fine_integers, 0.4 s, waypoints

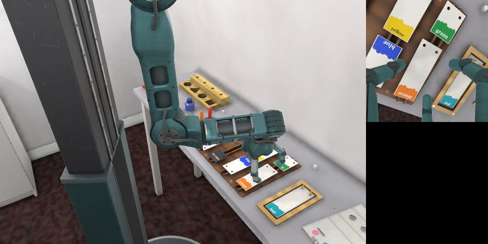R 360 99 58, 24 8 -97, 53 -85 6, 84, tips 0 -50 153, 44 25 152, -43 25 152. Base. Camera 151 -603 752, -5 81 -58, 100 2 -5
35983,9909,5806,-29812,-8688,-3955,8356,0,-5008,15261,4351,2512,15233,-4323,2496,15246,0,0,0

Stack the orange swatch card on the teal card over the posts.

36730,10189,1714,-30127,-8749,-57,8353,0,-4969,15272,4338,2516,15243,-4316,2503,15245,4,0,-2
